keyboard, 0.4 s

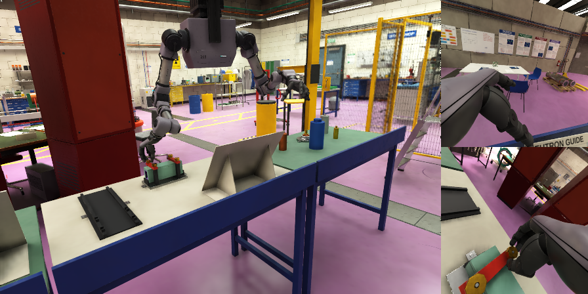R -407 443 1326, -1 100 0, -89 -1 45, 24, tips 12 26 123, 22 68 125, 5 62 124, -12 43 56, -28 40 52. L 353 142 1320, -43 66 -61, -65 24 72, 96, tips 15 12 123, 26 -105 124, 5 -106 125, -16 -106 122, -40 -102 103. Base. Camera 569, -1 28 96, 100 4 0

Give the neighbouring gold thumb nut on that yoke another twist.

R> r1 q1 z10 thumb 1 -1 1 middle 0 4 2 ring 0 -1 6 little 0 -2 5
